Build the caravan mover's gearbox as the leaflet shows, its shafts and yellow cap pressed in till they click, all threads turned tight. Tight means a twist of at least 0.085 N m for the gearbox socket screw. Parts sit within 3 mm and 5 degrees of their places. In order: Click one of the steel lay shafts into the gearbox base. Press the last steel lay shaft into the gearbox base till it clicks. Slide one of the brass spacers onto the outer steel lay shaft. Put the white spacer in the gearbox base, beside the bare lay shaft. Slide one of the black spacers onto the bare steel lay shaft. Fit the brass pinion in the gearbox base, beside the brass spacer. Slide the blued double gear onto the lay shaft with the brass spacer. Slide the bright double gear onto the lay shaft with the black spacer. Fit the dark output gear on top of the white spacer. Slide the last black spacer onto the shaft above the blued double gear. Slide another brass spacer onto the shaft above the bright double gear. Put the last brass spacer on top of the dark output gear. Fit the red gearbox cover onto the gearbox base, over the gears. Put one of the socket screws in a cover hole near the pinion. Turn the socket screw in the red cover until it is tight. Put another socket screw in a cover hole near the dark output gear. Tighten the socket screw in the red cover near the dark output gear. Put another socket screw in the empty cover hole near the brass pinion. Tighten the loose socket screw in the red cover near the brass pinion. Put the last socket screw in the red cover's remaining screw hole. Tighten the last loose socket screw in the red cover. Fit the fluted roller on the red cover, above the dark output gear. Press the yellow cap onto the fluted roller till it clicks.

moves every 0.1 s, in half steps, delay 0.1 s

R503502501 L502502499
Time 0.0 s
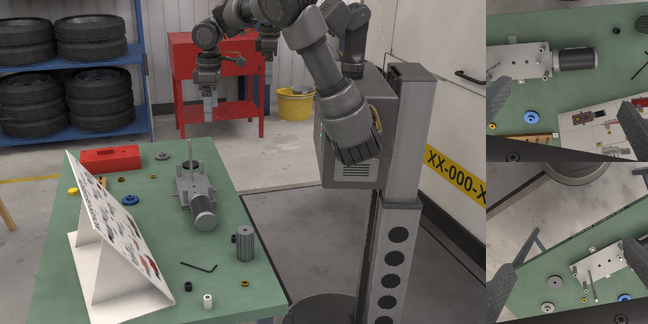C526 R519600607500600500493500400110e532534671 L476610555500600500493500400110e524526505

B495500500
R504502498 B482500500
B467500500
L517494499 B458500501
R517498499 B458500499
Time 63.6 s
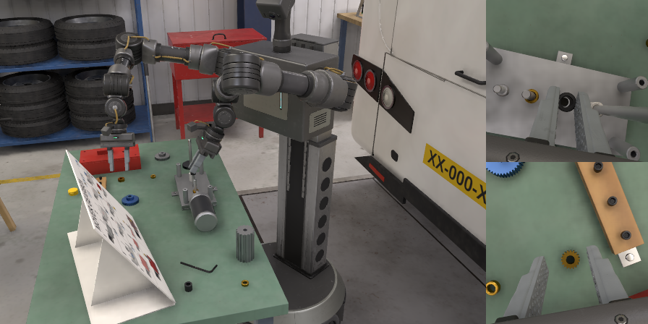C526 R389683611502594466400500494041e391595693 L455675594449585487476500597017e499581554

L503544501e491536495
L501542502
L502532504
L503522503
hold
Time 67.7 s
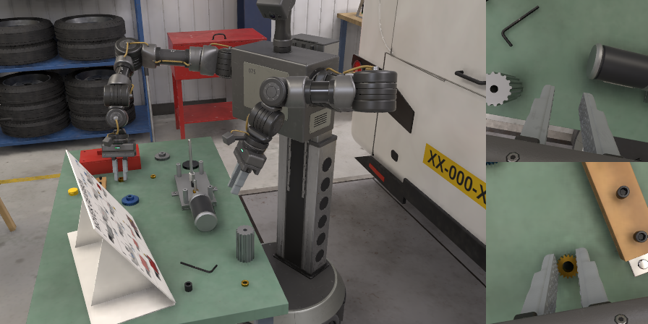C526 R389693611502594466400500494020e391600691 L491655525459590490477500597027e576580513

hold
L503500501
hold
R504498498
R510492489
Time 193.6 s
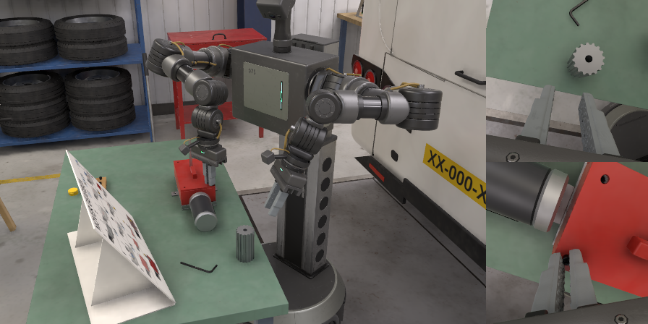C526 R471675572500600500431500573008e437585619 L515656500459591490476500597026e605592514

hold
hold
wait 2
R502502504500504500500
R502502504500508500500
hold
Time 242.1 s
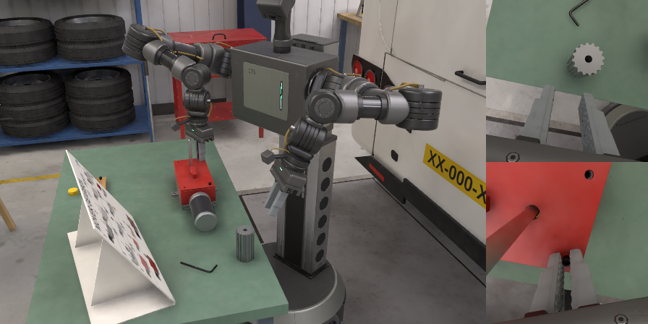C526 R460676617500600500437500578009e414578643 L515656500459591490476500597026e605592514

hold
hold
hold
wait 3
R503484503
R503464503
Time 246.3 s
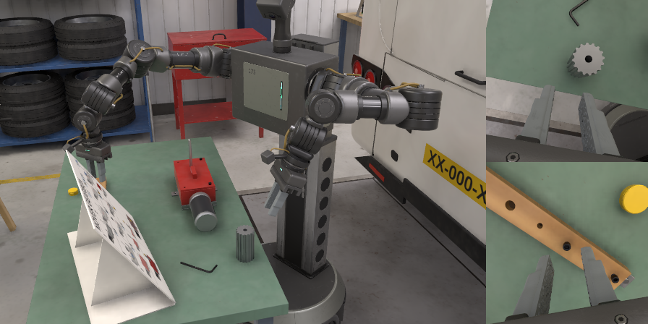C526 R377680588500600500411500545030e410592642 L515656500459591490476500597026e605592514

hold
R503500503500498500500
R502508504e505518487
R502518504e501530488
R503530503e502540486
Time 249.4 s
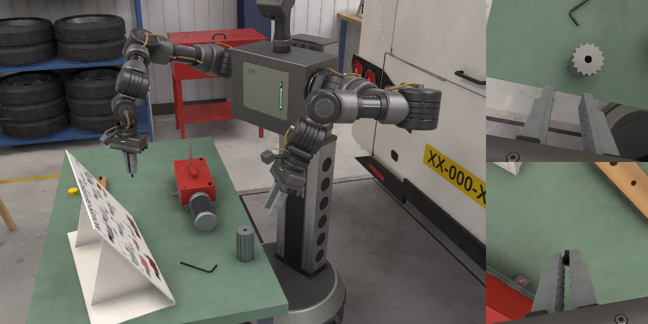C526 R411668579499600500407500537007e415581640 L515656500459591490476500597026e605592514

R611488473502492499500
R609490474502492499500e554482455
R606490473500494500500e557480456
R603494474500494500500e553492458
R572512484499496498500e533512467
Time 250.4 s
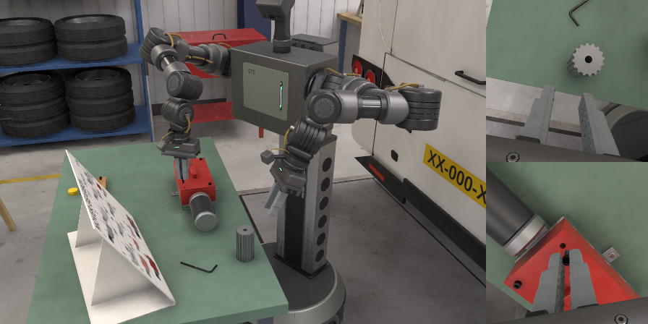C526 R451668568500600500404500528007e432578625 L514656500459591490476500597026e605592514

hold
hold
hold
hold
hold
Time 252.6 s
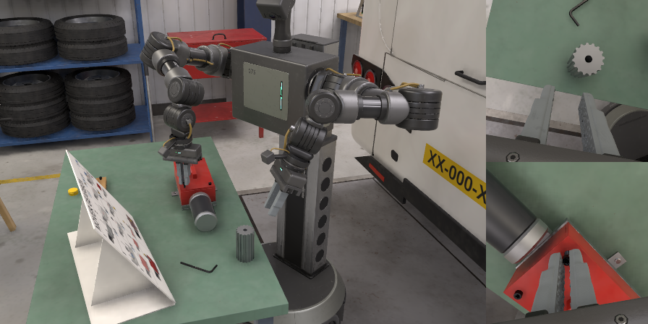C526 R452672567500600500404500528007e433581623 L515656500459591490476500597026e605592514

R503504501
R503508501
R503510501
R501512502
R501508502
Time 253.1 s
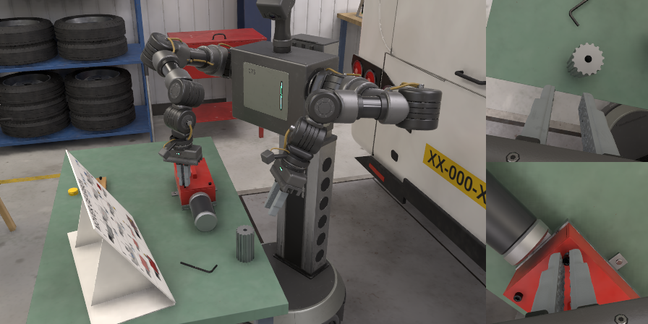C526 R452674567500600500404500528007e433582623 L515656500459591490476500597026e605592514

hold
hold
R501502502500544500500
R501502502500588500500
R501502502500606500500e498514496
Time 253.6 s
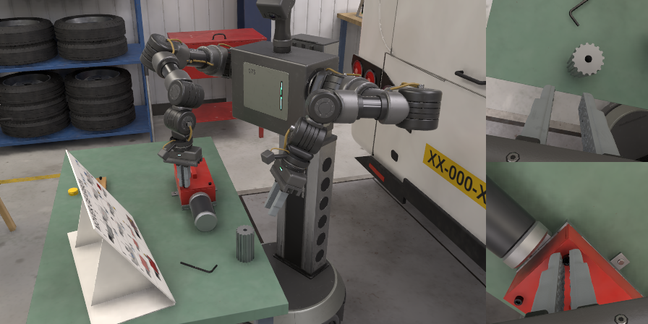C526 R452674567500600500408500539007e432584623 L515656500459591490476500597026e605592514

R501502502500608500500e503504497
R501502502501606502500e506500495
R503502501501606502500e503506497
R503502501500608500500e506506493
R503502501500608500500e504500498
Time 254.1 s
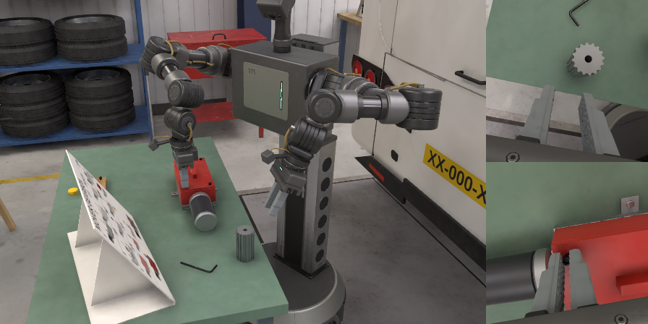C526 R452674567500600500481500598007e432585622 L515655500459591490476500597026e605592514

R503502501500606500500e503504497
R503502501500600500500e501506497
R503502501500578500500e503504497
R503502501500552500500
R503502501500538500500
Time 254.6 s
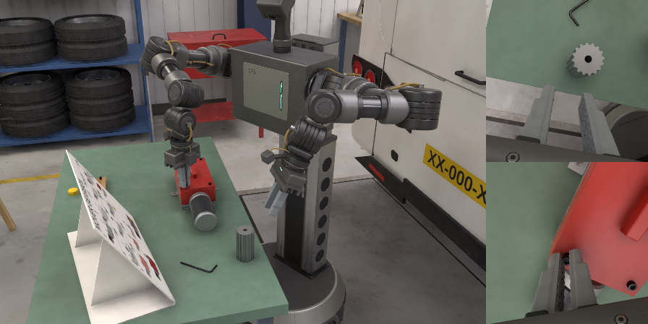C526 R452674567500600500565500576007e432585622 L515656500459591490476500597026e605592514

R503502501500536500500
R503502501500536500500e504500498
R503502501500540500500e506492499
R503502501500562500500
R503504501500588500500e499508498
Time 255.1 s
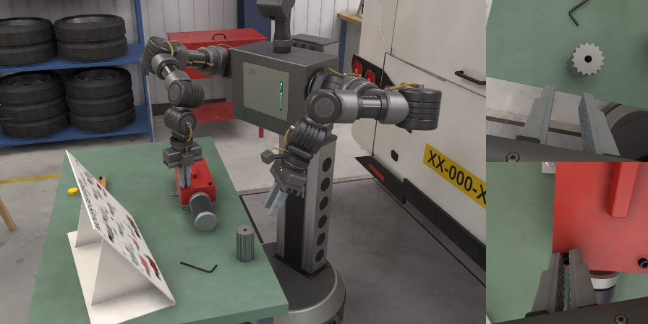C526 R452674567500600501588500548007e432584622 L515656500459591490476500597026e605592514

R503504501500604500500
R503504501500598500510e497510499
R501504502500548500500
R501504502500494500500
R501504502500468500500
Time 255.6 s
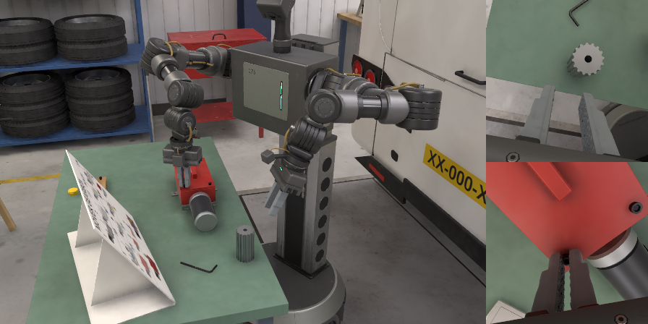C526 R452674567500600501597500477013e432586622 L515655500459591490476500597026e605592514

R501500502500462500500
R502498504498462501500
R502500504498458501500
R501502502500432500500e512484497
R501502502502404499500
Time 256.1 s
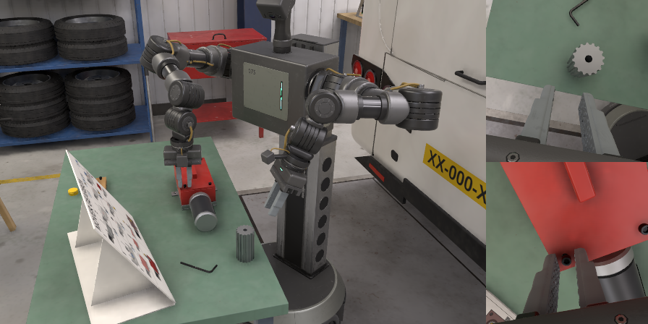C526 R452675567500600500599500511017e432584622 L515656500459591490476500597026e605592514

R501500502500390500500
R503500503500388500500e519476498
R501500502500386500500
R501500502500388500500
R501500502499386498500
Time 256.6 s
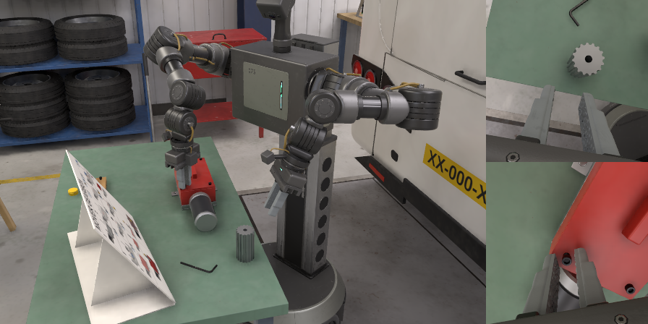C526 R452675567499600501548500588017e437577622 L515656500459591490476500597026e605592514

R501500502500388500500e502502499
R502502504500388500500
R501502502500388500500e499506498
R501500502500388500500e497506499
R501500502499388498500
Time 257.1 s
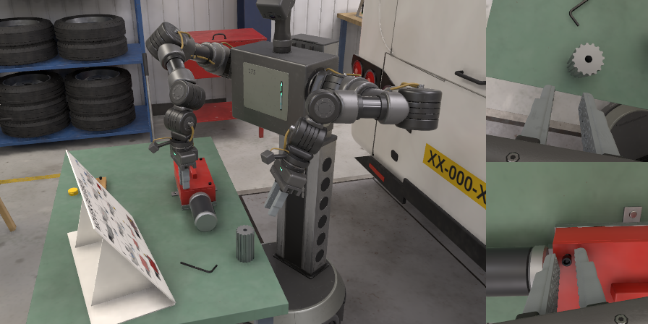C526 R452675567500600500448499585017e439574622 L515656500459591490476500597026e605592514

R501500502500386500500e499504498
R503500501498386501500e495510498
R502502504500388500500
R502502504500388500500e501504497
R503500501500388500500e495512498
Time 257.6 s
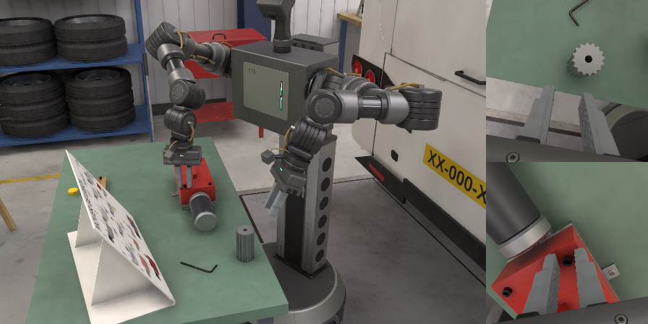C526 R452675567500600500400500498017e439574622 L515656500459591490476500597026e605592514

R501500502500388500500
R499502503500388500500e501504497
R502500504500386500500e497510497
R502502504500388500500
R501502502500388500500e503504497
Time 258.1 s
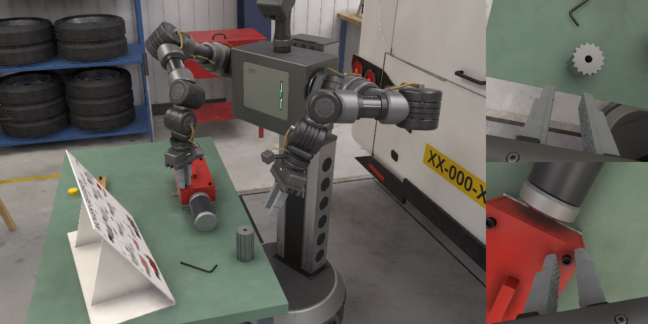C526 R452675567500600500451500413017e438574623 L515656500459591490476500597026e605592514

R503500501500388500500
R501500502500402500482
R501500502500478500500
R503500503500564500500
R501502502500606500500
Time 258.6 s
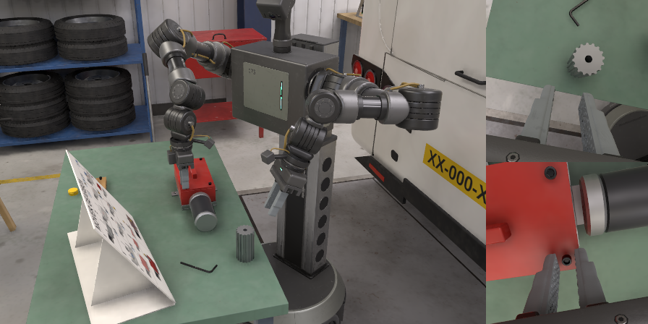C526 R452675567500600500525500403015e440572622 L515656500459591490476500597026e605592514

R501502502499612498500
R501502502500614500500
R501502502500614500500
R501502502500616500500
R501502502500612500500
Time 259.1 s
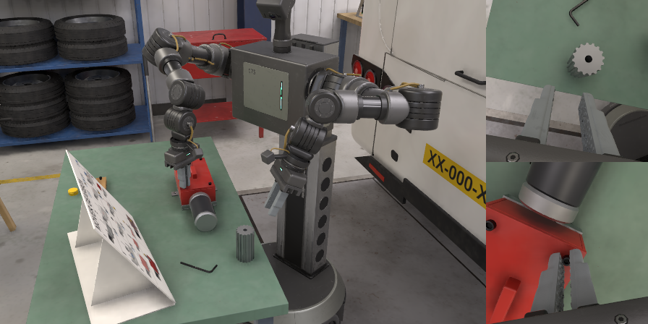C526 R452675567500600500432500427008e435579623 L515656500459591490476500597026e605592514

R501502502500612500500
R501502502498608501500
R501502502498582501500e497514497
R501502502500554500500e505498497
R501502502500540500500
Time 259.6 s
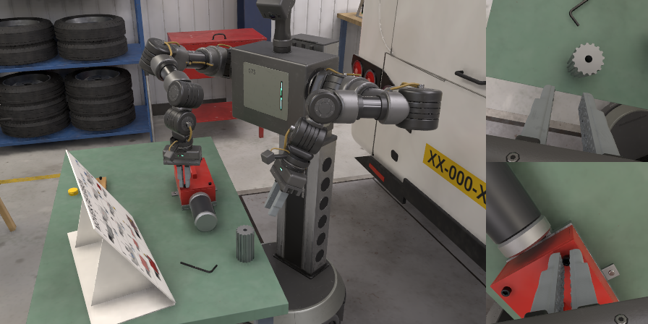C526 R452675567500600500401500513008e431586623 L515656500459591490476500597026e605592514

R501502502500538500500
R501502502500536500500
R501502502500542500500e505500496
R501502502500568500500e505500496
R501502502500596500500e505500496
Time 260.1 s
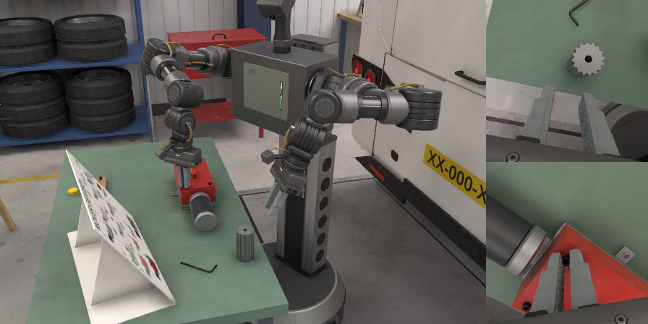C526 R452675567500600500413500549008e431586623 L515655500459591490476500597026e605592514

R502502504500610500500e503504497
R501502502501612502500e505504496
R502502504500612500500e505502496
R501502502500612500500e505504496
R503502501500612500500e505504496
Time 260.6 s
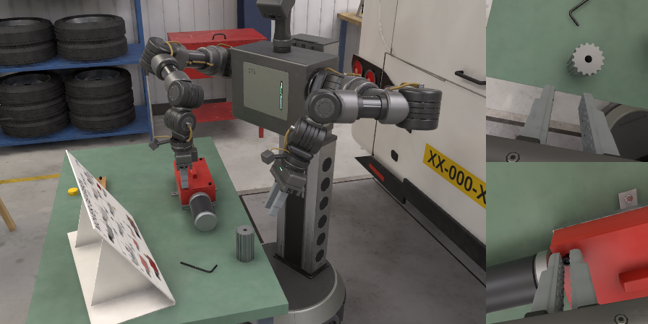C526 R452675567500600500490500600008e432585623 L515656500459591490476500597026e605592514

R503502501500612500500
R503502501500612500500e501506497
R503502501500614500500e505502496
R503502501500614500500e503504497
R503502501500612500500e503504497
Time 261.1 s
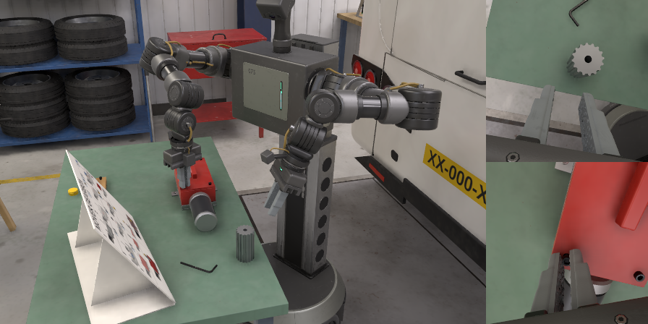C526 R452675567500600500581500559008e432585622 L515655500459591490476500597026e605592514

R503502501500612500500e501506497
R501502502500606500500
R501502502500566500500
R501502502500526500500
hold
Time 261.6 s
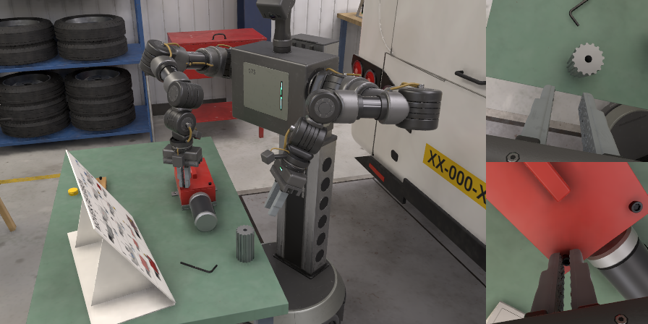C526 R452675567500600501596500473008e431587622 L515656500459591490476500597026e605592514

hold
R503502501500454500510e508490498
R503502501500406500509
R503502501500386500500
R501502502499388498500e514476498
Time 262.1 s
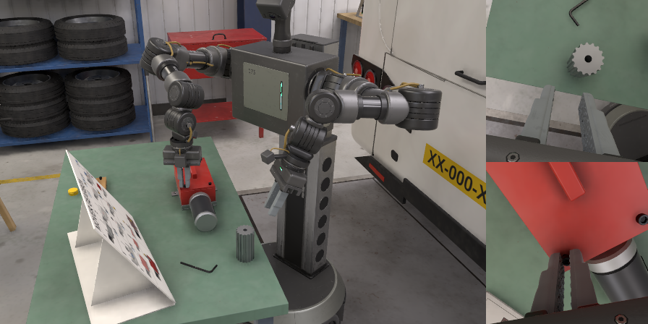C526 R452675567500600501600500504012e432585622 L515656500459591490476500597026e605592514

R501502502499388498500
R502500504498386501500
R502500504498386501500
R501500502500388500500e522476496
R501500502500388500500
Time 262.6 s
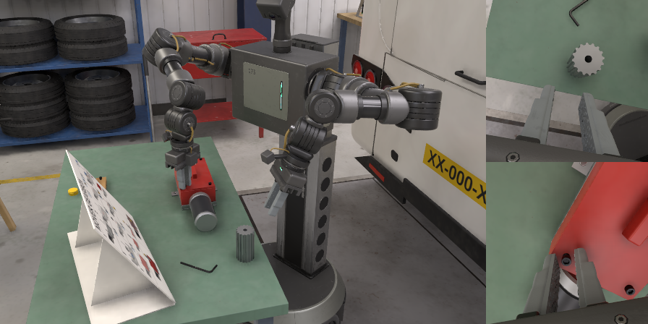C526 R452675567500600500547500588017e436578622 L515656500459591490476500597026e605592514

R501500502500388500500e510492498
R501500502500386500500e499506498
R501502502500388500500
R501502502500388500500e501504497
R503500501500388500500e495510498
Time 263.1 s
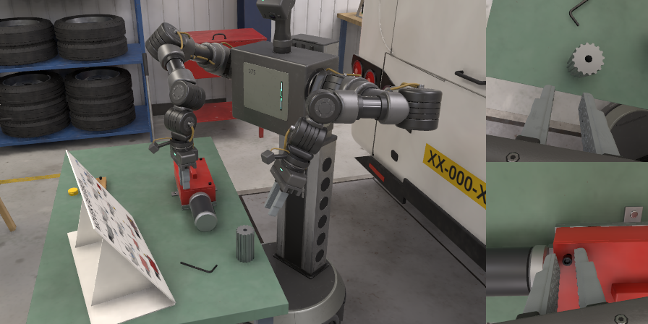C526 R452675567500600500448500585017e439574622 L515656500459591490476500597026e605592514

R501500502499386498500
R499502503500388500500e499504498
R502500504500388500500e495510498
R503500503500388500500
R501502502500388500500e502504499
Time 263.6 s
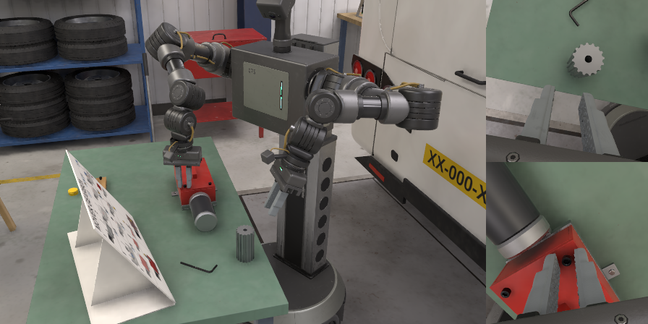C526 R452675567500600500400500498017e438575622 L515656500459591490476500597026e605592514

R501500502500386500500e497512497
R501500502499388498500e493512499
R501502502499388498500e501502497
R502502504500388500500e503504497
R503500503500386500500e500508496
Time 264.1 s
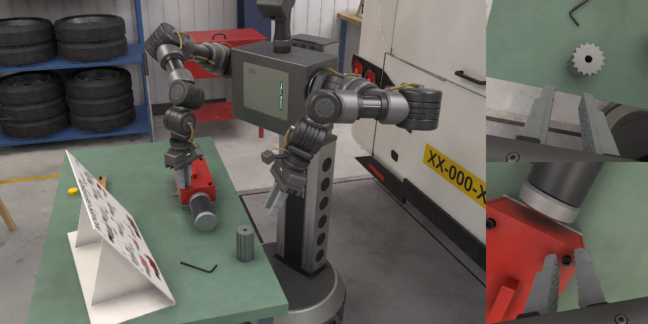C526 R452675567501600500451500413017e438575623 L515656500459591490476500597026e605592514

R503500501500388500500
R501502502500404500483e509496496
R501502502500480500500
R501500502500562500500
R501500502500604500500
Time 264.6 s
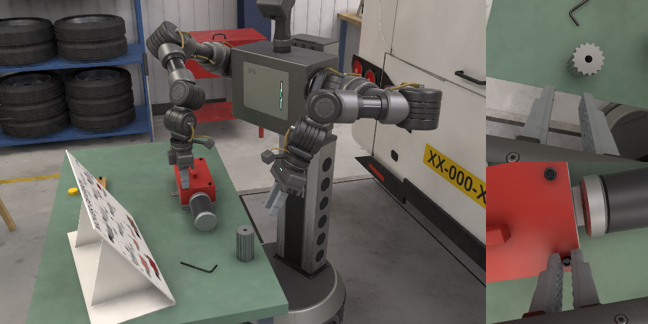C526 R452675567500600500525500403009e439574622 L515656500459591490476500597026e605592514

R501500502498614501500
R501500502498614501500
R501500502500612500500
R501500502500614500500
R501500502500614500500
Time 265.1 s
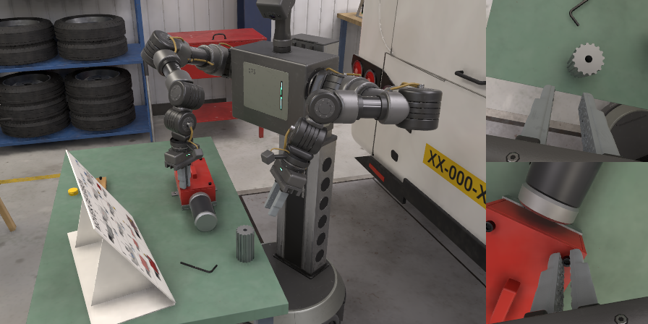C526 R452675567500600500432500427008e434581622 L515656500459591490476500597026e605592514

R501500502500614500500
R502500504500612500500e500512496
R502500504500612500500e505502496
R502500504501612502500e506502495
R502500504500612500500e505502496
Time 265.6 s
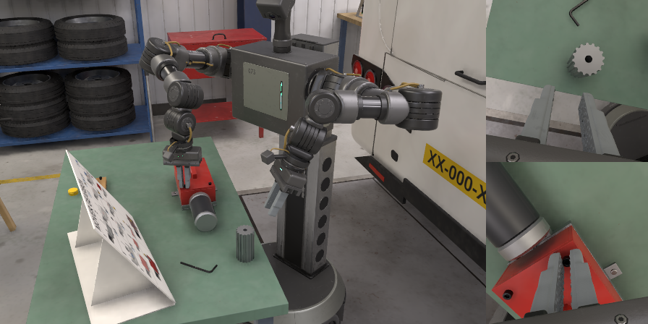C526 R452675567500600500402500522008e431586622 L515656500459591490476500597026e605592514

R502502504500612500500e503504497
R502502504500614500500e505500496
R503502503500614500500e505502496
R503502503501614502500e505504496
R503502503500612500500e502510495
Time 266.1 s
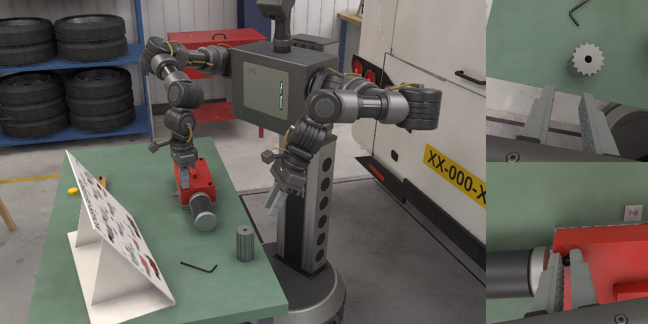C526 R452675567500600500470500595008e432585623 L515656500459591490476500597026e605592514

R503502503500612500500e503506497
R503502501500612500500e505504496
R503502501500612500500e501508497
R503502501500612500500e503504497
R503502501500612500500e503504497
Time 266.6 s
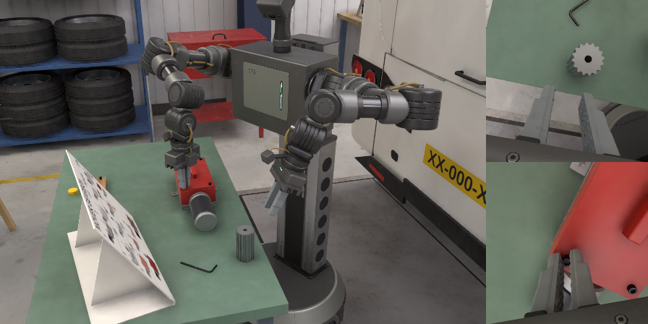C526 R452675567499600500567500574008e432586622 L515655500459591490476500597026e605592514

R503502501500614500500e501506497
R503502501500614500500e497510499
R503502501500598500510e500504500
R503502501500520500508
R503502501500436500500
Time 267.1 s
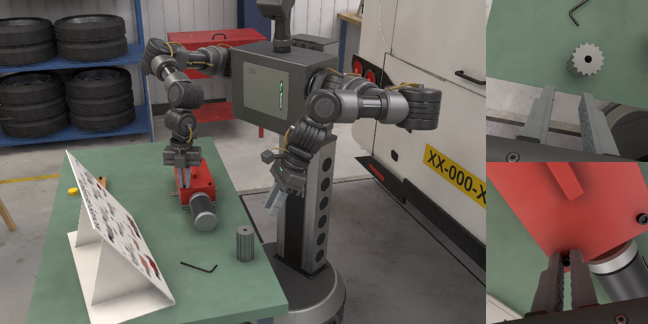C526 R452675567500600501599500484008e432586622 L514656500459591490476500597026e605592514

R501500502497396499500e513472500
R499500503499388498500
R499500503500388500500
R501500502500388500500
R502500504500388500500
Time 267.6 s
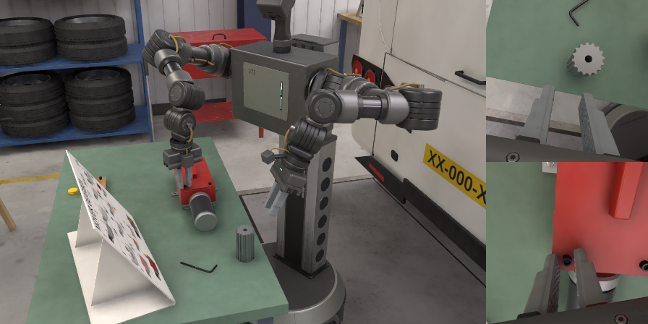C526 R452675567500600501579500562016e435579622 L515655500459591490476500597026e605592514

R501500502498386501500
R502502504500388500500e512490497
R501500502500386500500e503502497
R501500502500386500500e497510497
R501502502499388498500
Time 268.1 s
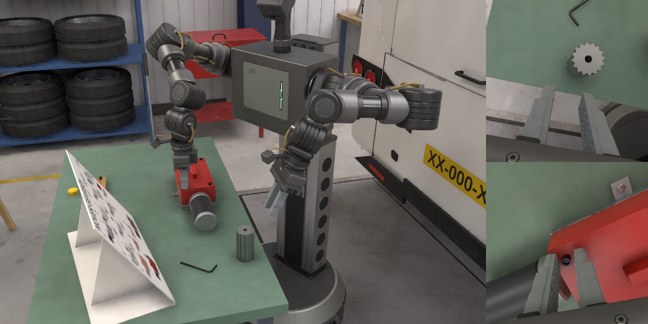C526 R452675567500600501487499599016e438575622 L515655500459591490476500597026e605592514

R501502502500388500500e501504497
R503500501498388501500e499506498
R503500501500388500500e501506497
R501502502500388500500e501506497
R501502502500386500500e497506499
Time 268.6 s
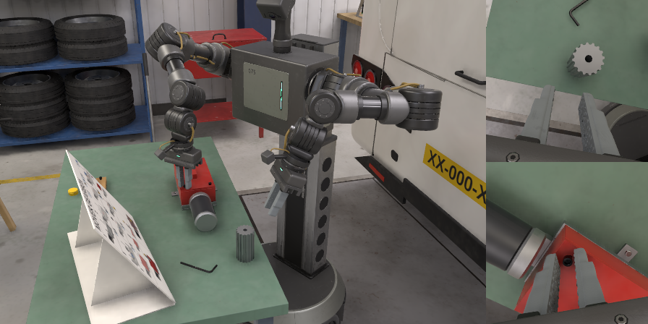C526 R452675567500600500408500539016e438575622 L515656500459591490476500597026e605592514

R502500504500388500500e499504498
R502500504500386500500e499504498
R501500502500386500500e499506498
R501502502500388500500e499506498
R501502502500388500500e501506497
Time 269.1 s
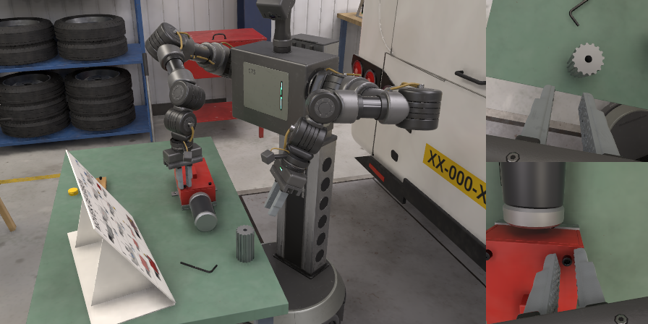C526 R452675567500600500420500440016e438575622 L515656500459591490476500597026e605592514

R501500502500388500500e501506497
R503500503500388500500
R503500503500386500500e513492494
R501500502500394500500
R501500502500434500500
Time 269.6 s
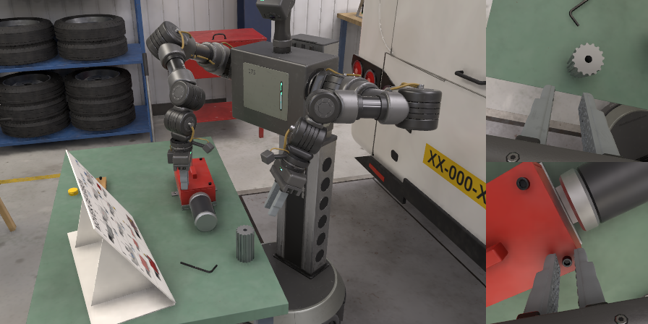C526 R452675567500600500511500401016e440573622 L515656500459591490476500597026e605592514

R502502504500476500500
hold
hold
R501500502500548500483
R501500502500594500500
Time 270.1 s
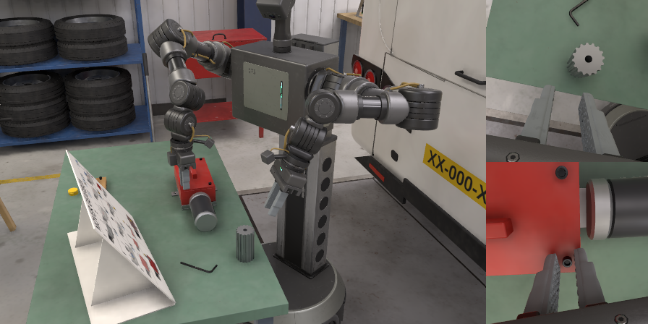C526 R452675567500600500540500408016e441572622 L515656500459591490476500597026e605592514

R501502502500612500500
R501502502500612500500
R501502502500612500500
R501502502500612500500
R501502502500612500500
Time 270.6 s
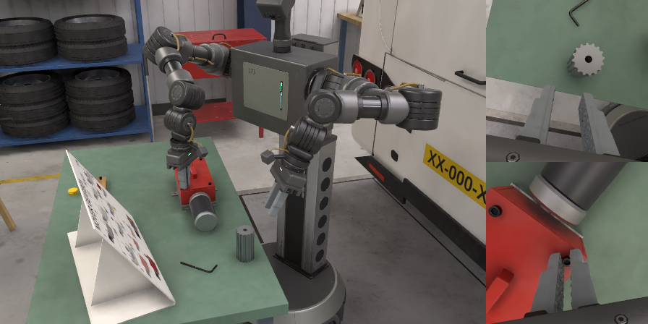C526 R452675567500600500448500414008e435578622 L515656500459591490476500597026e605592514

R501502502500614500500
R501502502500614500500
R501502502500614500500e492526497
R501502502500612500500e497512499
R502502504500608500500e501506497
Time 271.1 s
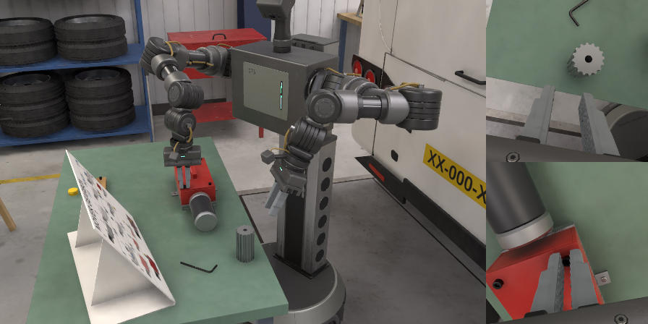C526 R452675567500600500400500501008e432585622 L515656500459591490476500597026e605592514

R502502504500582500500
R502502504500554500500e505500496
R502502504500540500500
R502502504500538500500
R502502504500538500500
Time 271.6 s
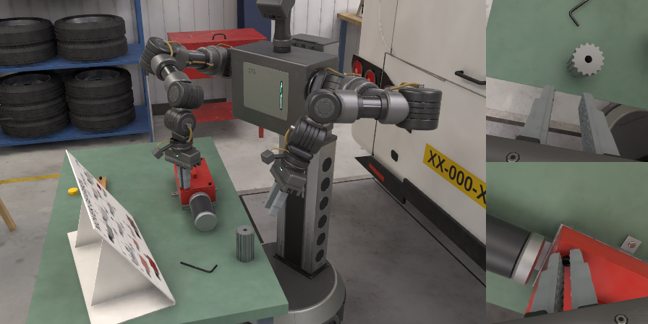C526 R452675567500600500423500564008e431585623 L515656500459591490476500597026e605592514

R502502504500542500500e506500495
R501502502500568500500
R503502501500594500500e505504496
R503502501500610500500e505504496
R503502501500606500500e506500495
